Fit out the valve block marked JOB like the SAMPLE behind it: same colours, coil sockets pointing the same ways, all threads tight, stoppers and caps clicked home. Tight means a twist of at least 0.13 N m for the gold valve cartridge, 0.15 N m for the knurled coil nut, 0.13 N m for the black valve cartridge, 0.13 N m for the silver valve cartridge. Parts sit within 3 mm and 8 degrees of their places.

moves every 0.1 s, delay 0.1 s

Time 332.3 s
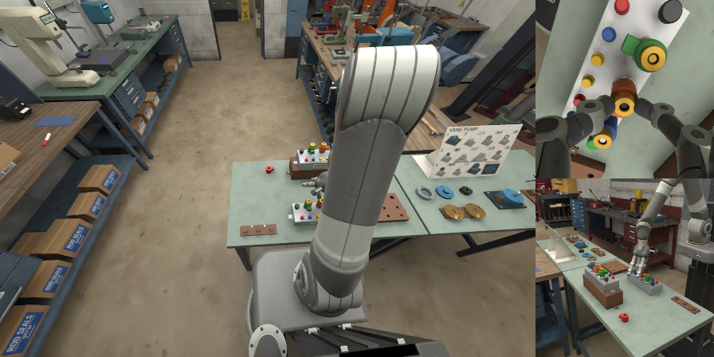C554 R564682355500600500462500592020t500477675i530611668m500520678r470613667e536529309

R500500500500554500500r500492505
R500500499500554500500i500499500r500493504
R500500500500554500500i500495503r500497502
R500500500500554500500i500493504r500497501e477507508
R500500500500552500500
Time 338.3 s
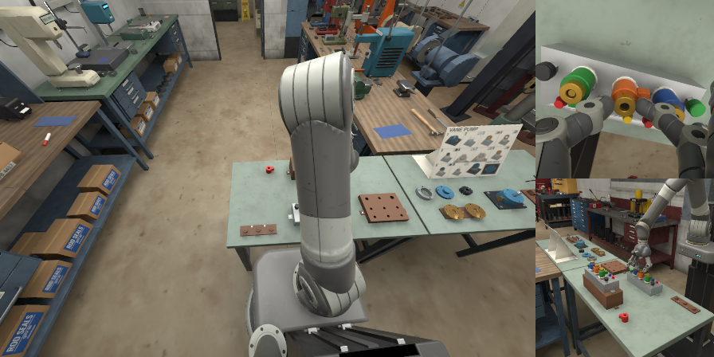C554 R564682355500600500596500529024t500476676i530602674m500522679r470595676e519534315

R500500499500458500500i500503498m500503500r500506497
R500500499500450500500i500510493r500513493
R500500500500448500500i500514490r500517490
R500499501500448500500i500514490r500516490
R500499500500447500500i500513490r500516489
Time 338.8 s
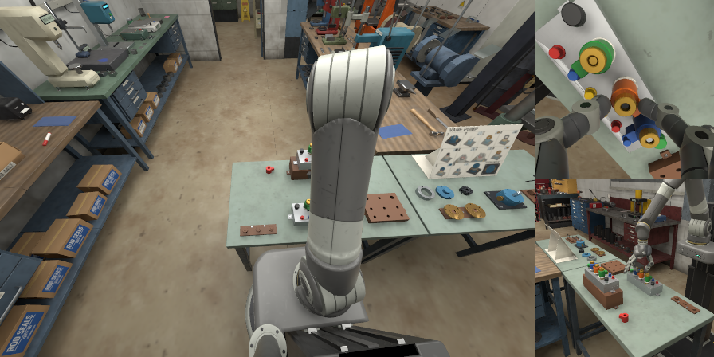C554 R564682354500600500543500590031t500472676i530610669m500526679r470607670e529531312

R501500500500447500500i500510492r500512491e514497496
R500500499500448500500
R499500500500448500500r500503497
R500500500500447500500
R501500500500449500500i500501499r500502498
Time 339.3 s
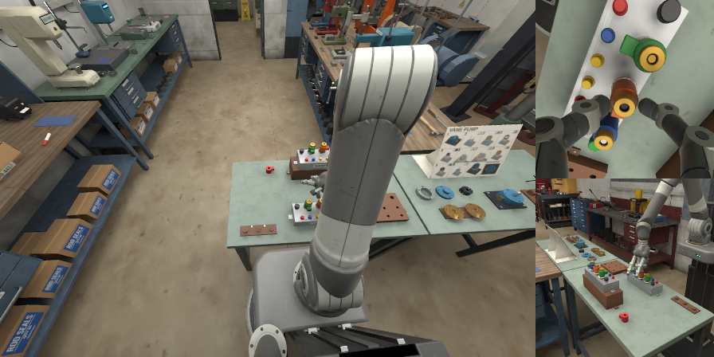C554 R564682354500600500445500584031t500472676i530624658m500526679r470623658e537529309

R501500500500459500500r500505496
R500500500500471500500
R499500500500485500500r500502498
hold
R500500500500500500500
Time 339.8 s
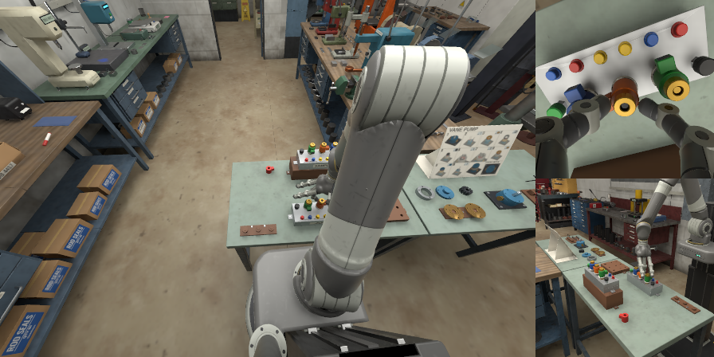C554 R564682354500600500405500531031t500472676i530624657m500526679r470625656e543529307

hold
Rt500504500m500495500
Rt500505500m500494500
R500500500500502500500t500505500m500494500
R500500500500504500500t500505500m500494500
R500500500500507500500t500502499m500495498
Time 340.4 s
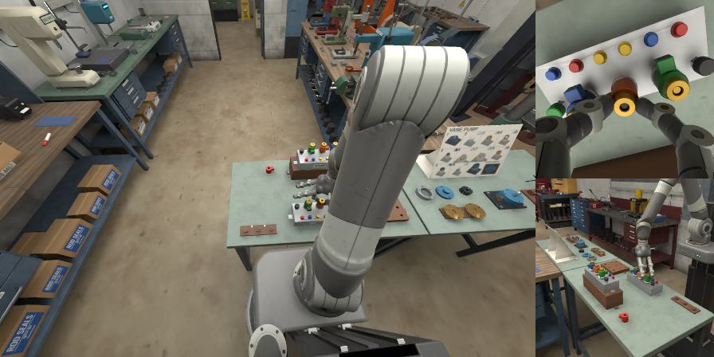C554 R564682354500600500405500532023t500476676i530624657m500522679r470625657e543529307

R500500500500517500500t500506497i500496504m500488495r500495504
R500500500500529500500t500510496i500493506m500482493r500493506
R501500500500541500500t500512496i500493506m500481492r500493506e487502504
R501499500500550500500i500492506r500492506
R500499500500553500500i500492506r500492506
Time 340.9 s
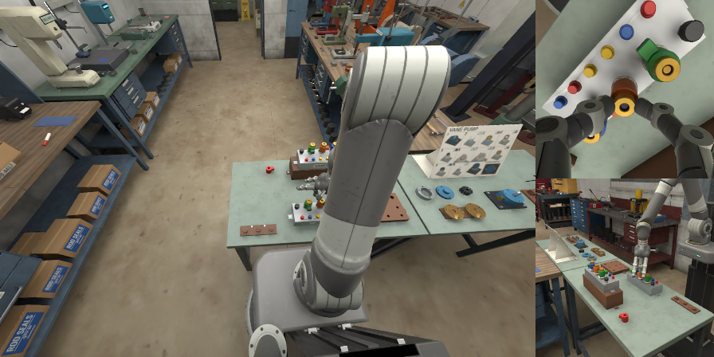C554 R564682355500600500435500576020t500477675i530618663m500520678r470618663e539529308

R500499500500554500500i500492506r500492506
R500499499500554500500i500492505r500492505
R500500499500554500500i500492505r500492505e481504507
R500500499500554500500i500493504r500492505
R500499500500554500500i500493504r500492504
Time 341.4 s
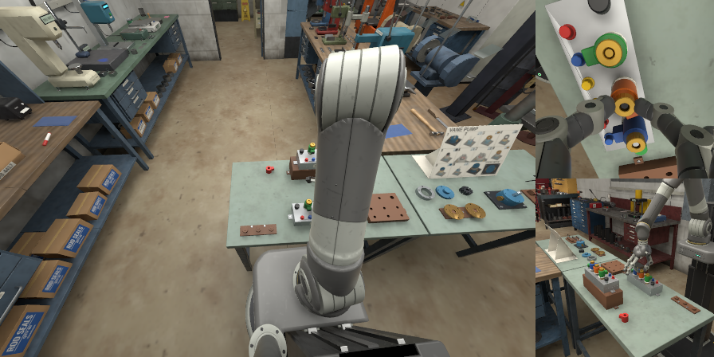C554 R564682354500600500534500594020t500477676i530606671m500520678r470606671e530531311

R500499499500554500500
R500499500500552500500i500495502r500496502
R500500500500542500500r500495502
R500499500500530500500i500497501
R500499500500516500500i500496501
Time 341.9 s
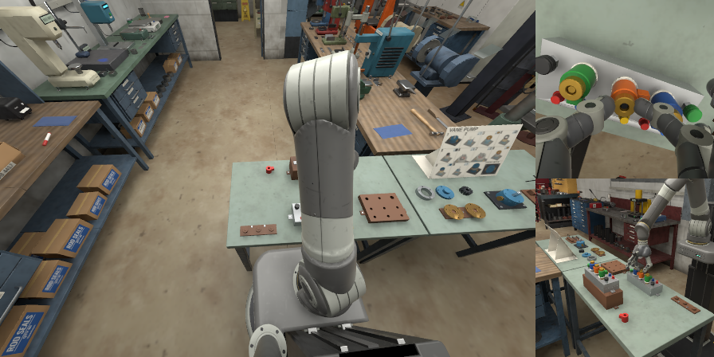C554 R564682354500600500596500529020t500477676i530598675m500520678r470596676e520534315

hold
hold
Rt500509497m500486495
R500499500500498500500t500503499i500501500m500495498
R500499500500495500500t500499500m500501500
R500499500500490500500t500498500m500502500
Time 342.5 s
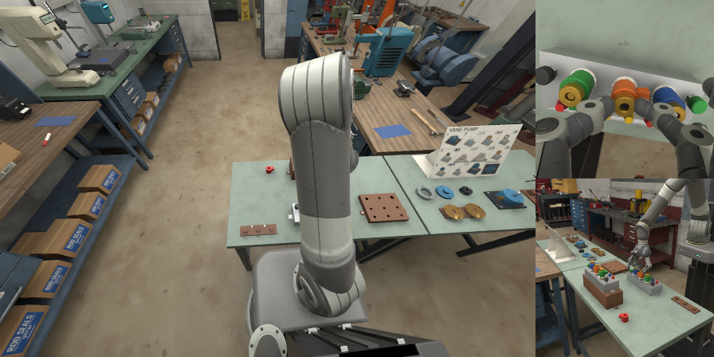C554 R564682355500600500598500522021t500477676i530594676m500520678r470594676e518535315

R500500500500479500500t500497500m500503500e507497497
R500500499500468500500t500496500m500503500
R500500499500458500500
R500500500500450500500t500499500i500507497m500502500r500507497
R500500500500448500500i500516491r500518490
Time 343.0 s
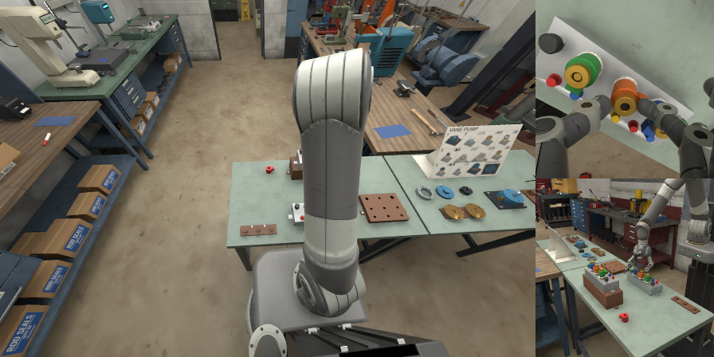C554 R564682354500600500575500566029t500472676i530595676m500525678r470594676e524532313

R500499500500447500500i500517490r500520488
R500499500500447500500t500499500i500516490r500518488
R501500500500448500500i500513491r500513491e514497497
R500500500499448500500i500511492r500509493
R499500500499447500500i500507494r500505496
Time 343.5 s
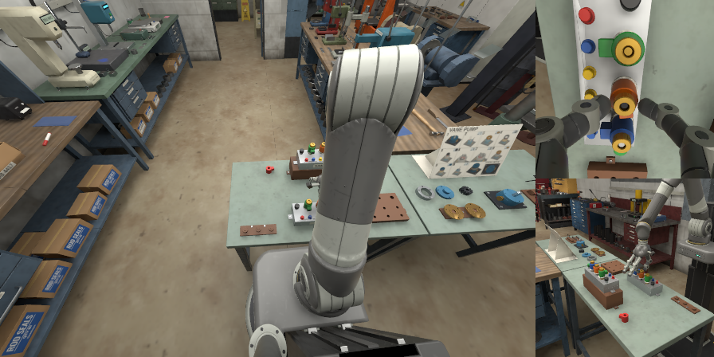C554 R564682355500600501483499599031t500472676i530617663m500526679r470619662e534530310

R500500500500447500500r500502498
R501500500500450500500r500503497
R501500500500459500500
R500500500500471500500r500503497
R500500500500485500500
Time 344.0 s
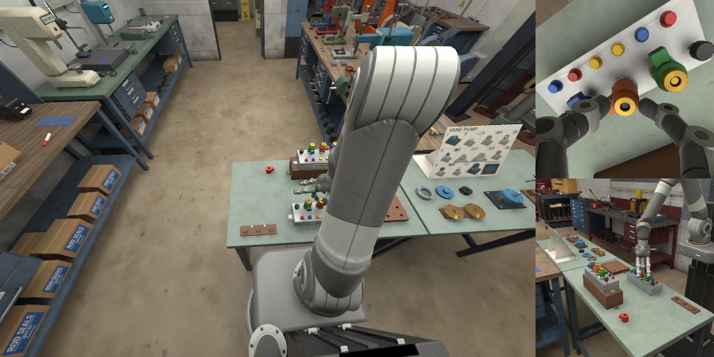C554 R564682355500600500410500543031t500471676i530624657m500526678r470622659e542529308

hold
R500500500500500500500
hold
Rt500504500m500495500r500503497
Rt500505500m500494500
R500500500500501500500t500505500m500494500
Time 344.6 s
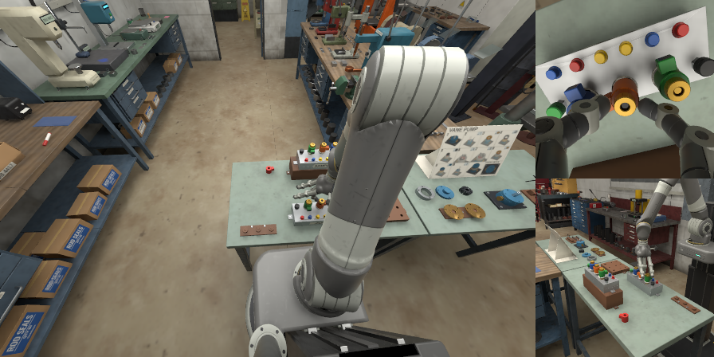C554 R564682355500600500405500531030t500472676i530624657m500525679r470622659e543529307

R500500500500504500500t500505500m500499499r500503497
R500500499500508500500t500502500m500499499
R500500499500517500500t500504499i500499501m500491497r500502498
R500500500500529500500t500508497i500493506m500483495r500499501
R500500500500541500500t500511495m500478492r500495504
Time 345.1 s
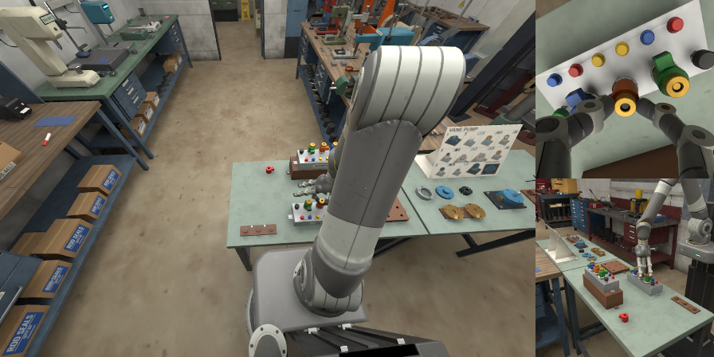C554 R564682354500600500410500544023t500476676i530624657m500522678r470621660e542529308

R500500500500550500500i500492506m500480492r500493506e484502504
R500499500500553500500t500512496i500492506r500492506
R500499500500554500500t500511496i500492506r500493505
R501500500500554500500i500492505r500495503
R500499499500554500500i500492505
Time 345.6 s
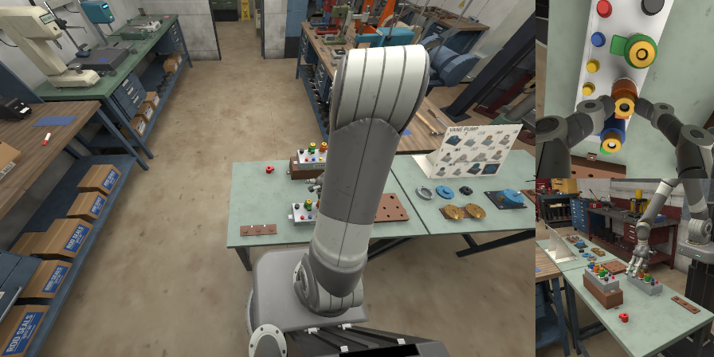C554 R564682354500600500482500598020t500477675i530613667m500520678r470610669e534530310

R500499499500554500500i500492505e480504506
R500500499500554500500i500492505
R500500499500554500500i500493504r500505497
R500499499500552500500
R500499499500542500500
